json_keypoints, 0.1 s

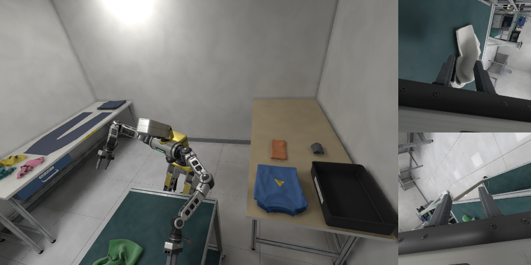R 482 -230 1067, 71 0 -71, -71 0 -71, 50. L 623 577 898, 77 35 -54, 55 6 83, 36. Base. Camera 769 1031 1913, -62 -57 -54, -61 79 -13
{"right": {"points": [397.0, -230.6, 1151.7, 506.6, -230.5, 1091.7, 457.2, -230.5, 1042.2]}, "left": {"points": [530.7, 534.8, 962.7, 638.3, 578.4, 921.6, 607.4, 575.3, 875.2]}, "base": [0.0, 0.0, 0.000]}

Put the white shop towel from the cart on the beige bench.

{"left": {"points": [531.4, 546.3, 953.3, 637.0, 595.3, 913.0, 609.2, 584.6, 865.8]}, "base": [-0.1, 0.0, 0.000]}
